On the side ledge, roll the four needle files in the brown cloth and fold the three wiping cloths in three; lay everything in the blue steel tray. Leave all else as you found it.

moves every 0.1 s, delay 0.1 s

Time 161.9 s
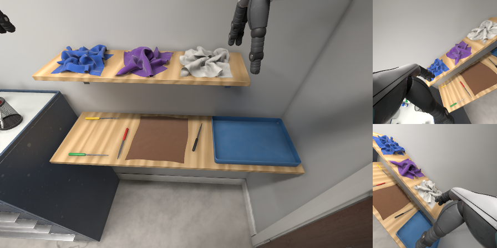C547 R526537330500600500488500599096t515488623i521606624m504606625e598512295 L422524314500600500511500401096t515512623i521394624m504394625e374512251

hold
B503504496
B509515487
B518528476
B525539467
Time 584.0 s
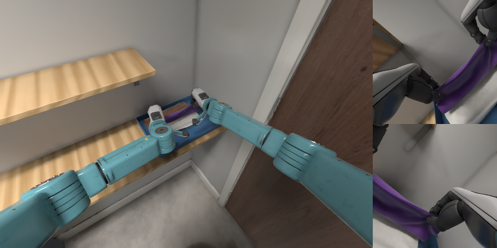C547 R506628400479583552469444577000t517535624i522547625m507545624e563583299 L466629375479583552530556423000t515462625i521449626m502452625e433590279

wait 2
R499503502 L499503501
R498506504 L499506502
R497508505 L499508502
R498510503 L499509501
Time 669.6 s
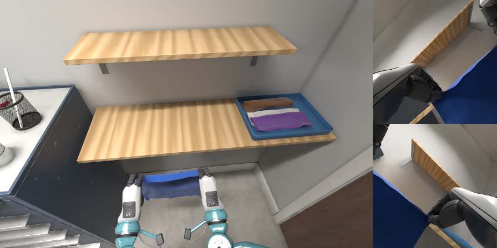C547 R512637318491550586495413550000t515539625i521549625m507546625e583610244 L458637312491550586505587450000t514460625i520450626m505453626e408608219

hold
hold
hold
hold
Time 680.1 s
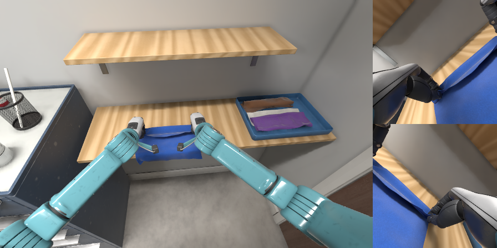C547 R507634363496593536490464593000t516539625i521549625m506543623e567603275 L454633357497593536510536407000t514459625i520450625m505452626e416602257

R501503494501500500500 L501503495
R500502497 L500502497
R500501499 L500501498
hold
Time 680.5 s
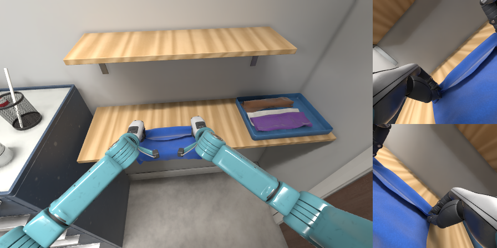C547 R507635360496593537490463592000t516539625i521549625m506543623e568604273 L454635355496593537510537408000t514459625i520450625m505452626e415603255

L500500500501500500500
hold
hold
hold
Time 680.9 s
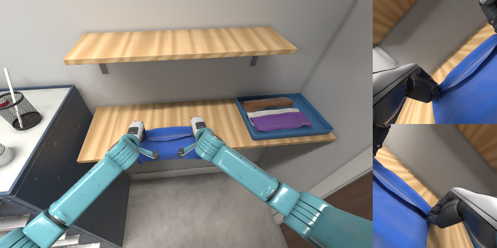C547 R507635360496593537490463592000t516539625i521549625m506543623e568604273 L454635355496593537510538408000t514459625i520450625m505452626e415603254

Rt501521491i499486494m499497498 Lt504477490i499514494m500507496
Rt500502498i501505501m499511503 Lt502497498i501496501m499489501
R500500499t499475501i502530502m500534504e503498501 L500500499t501526501i502470502m499469502
R501499498501500500500t499462500i501543501m500548503 L499499498t502536500i503457500m500460500
R500498497t499462500i501534499m499539500 L500498497t501539500i501464499
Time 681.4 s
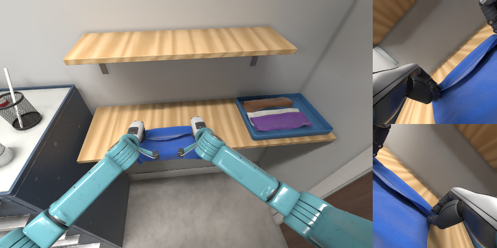C547 R507635360496593537490463592003t516537624i520556627m505553626e568604273 L454635355496593537510538408004t514462624i520443627m504442627e416603254

R500500496t500472498i500521497m499520498 L500500496500500500500t501528498m501484498
R501503495t500478497i501507498m499508498 L501502495500500500500t500523497m500491498
R502503495500500500500t500481497 L501502495t500520497m500494499
R501503494t501483497 L501502494500500500500t500518497
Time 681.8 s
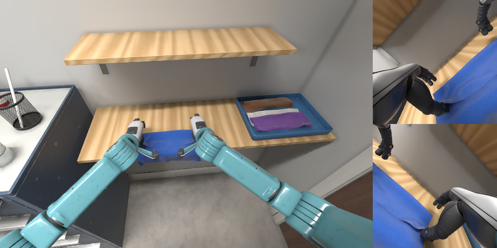C547 R507633359496592538490462592071t515506624i521592625m504592626e569604273 L454633354496592538510538408069t515493625i521408626m504411626e415604253

R501503493t500487498 L500502493501500500500t500514497
R501502493502500500500 L500501493502500500500e495502494
R501500492504500500500t500493499 L500499492504500501500t500506499
R501497490506500500500t500496499 L501496491506500501500t501502500
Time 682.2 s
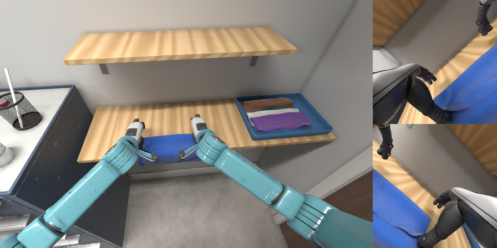C547 R507632357495592539490461591084t515494623i521593625m504593625e570605272 L454632351497592539510539409085t515507622i521407626m504407625e414604252

R501494489508500500500t500499500 L502493489508500501500t500499500
R501493487510500501500t500502500 L502493487509500501500t500494501
R501495485511500501500t500508502 L502495485510500501500t500492502
R501498482513500501500t500508501 L502498483513500501500t500493502
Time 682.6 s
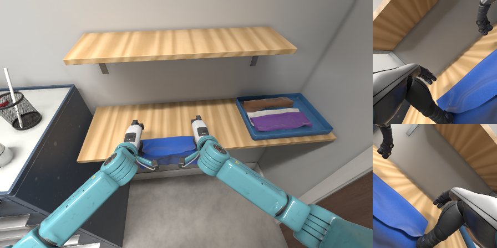C547 R508629353495587549491451587086t515492623i521593625m504593625e573607266 L455629347495587548509549413085t515507622i521407626m504407625e413606245

R501500480515500502500t500507501 L502500480516500502500t500495501
R501502477517500502500e507506472 L502501477517500502500
R501502476517500502500e507505474 L503502476517500502500e504506468
R501503477517500501500 L503503477517499502500e504504472
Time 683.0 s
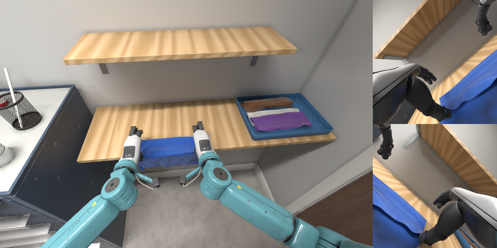C547 R508629345493575566492434575078t515500624i521593625m504593625e576610255 L455628339493575566508566425078t515500624i521407626m504407625e413610233

R501504479517500501500 L503505478517500502500e504503476
R500507480517500502500 L504508479517500502500e504502482
R500511482517500502500 L503511480517500502500
R500514486517500502500 L503513484517500502500
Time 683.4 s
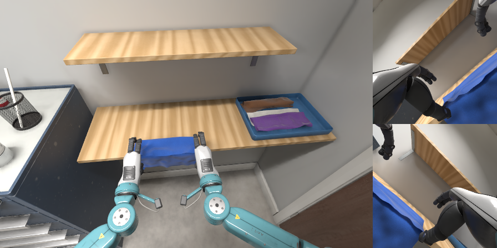C547 R509630336491557582494418556077t515501624i521593625m504593625e577611247 L456630330491557582506582443078t515499624i521407626m504407625e415611222

R499516489516500502500 L502516487516500502500
R499520492515500502500 L502520490515500501500
R500523494514500501500 L501522493514500501500
R500520497511500501500 L501520496511500501500
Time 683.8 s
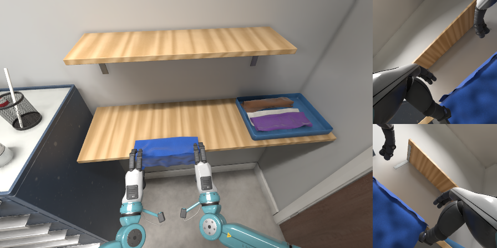C547 R508635332490538592496408538077t515501624i521593625m504593625e573612248 L457635325490538592504592462078t515499624i521407626m504407625e417611224

R499515498507500501500 L501515498507500501500
R500508499 L500508499504500500500
R500503500 L499504500501500500500
R500501501500500500500
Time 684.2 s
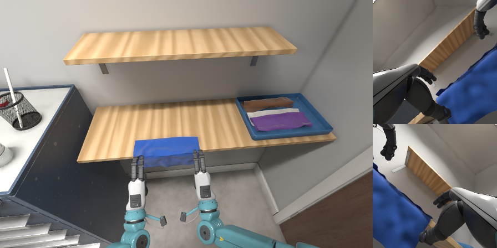C547 R508642330489524596497403524077t515501624i521593625m504593625e566613250 L458642323490524597503597476078t515499624i521407626m504407625e422613229

hold
R500500500
R501499500499500500500 L500499500499500500500
R501493500495500499500 L500493500496500500500
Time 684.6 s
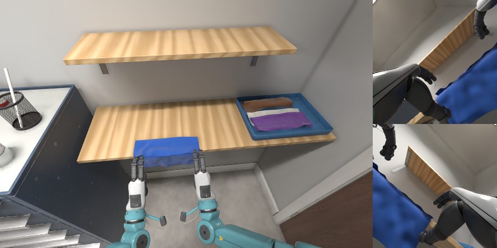C547 R508642331489524596497403524077t515501624i521593625m504593625e566613251 L457642324490524596503597476078t515499624i521407626m504407625e423613229

R500486500491501499500 L500486501491500499500
R499479500487501498500 L499479501486499498500
R499475501483500498500 L499474501483500498500
R499476501482499498500 L500475502482500498500
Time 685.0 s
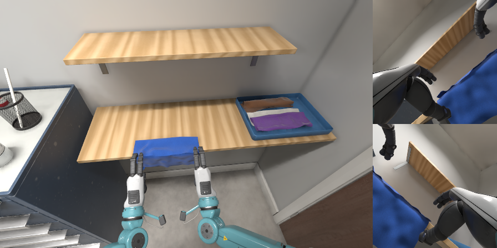C547 R508637331491536593496407536077t515501624i521593625m504593625e572613247 L457637324490536593505593464078t515499624i521407626m504407625e418612224

R499479502482500498500 L500479503482500498500
R499483503482500498500 L499484505482500498500
R498486505482500498500 L499487507482501498500
R497490507482500498500 L499489509482501498500
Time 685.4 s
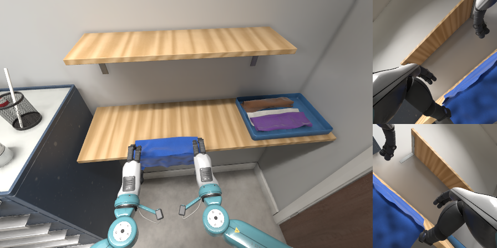C547 R508629331492560580494420559077t515501624i521593625m504594625e576612241 L457629325491560580507580441078t515499624i521407626m504407625e416611216

R497491510482500498500 L499490511482500499500
R497492511482500498500 L499493512481500499500
R497494511481500498500 L500494513481500498500
R497496511481500498500 L500496512481500498500
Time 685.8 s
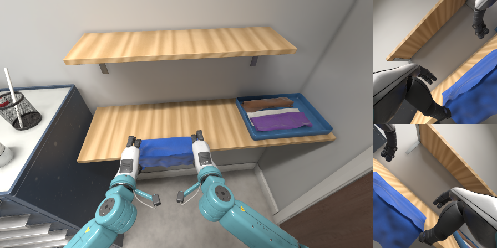C547 R507626334494577564492436576077t515501624i521593625m504594625e573613245 L457626328493577564509564424078t515499624i521407626m504407625e416611223

R497498510481500498500e488496529 L499498511481500498500
R497500510481500498500e488494530 L499501511481501498500
R497503510481500498500e491492532 L500504512481501498500
R497506510481500498500e494489534 L499507512481500498500
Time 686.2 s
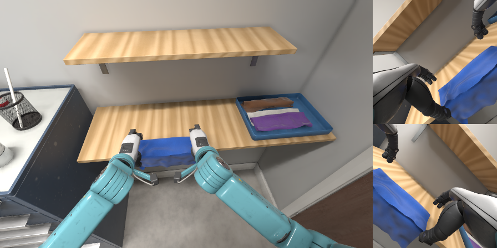C547 R506625338497593538490462592077t515501624i521593625m504594625e568611256 L457625333496593538510538408078t515499624i521407626m504407625e416610237

R498509510481500498500e496486535 L499508511481500498500
R498510509481500498500e496485533 L499509510481500498500
R498510508482500499500e496485530 L499510509482500498500
R498510506486500499500e497487523 L500511507486500498500
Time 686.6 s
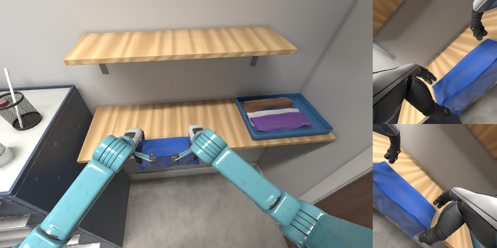C547 R505629341499599511489489599077t515501624i521593625m504594625e565606271 L456629336499599511510511401078t515499624i521407626m504407625e419607250

R500510504490500499500e499491515 L500510505491500499500
R500510503494500499500e499496508 L499510503494500500500
R500510502497500500500 L500509502
R500507501498500500500 L500508501498500499500
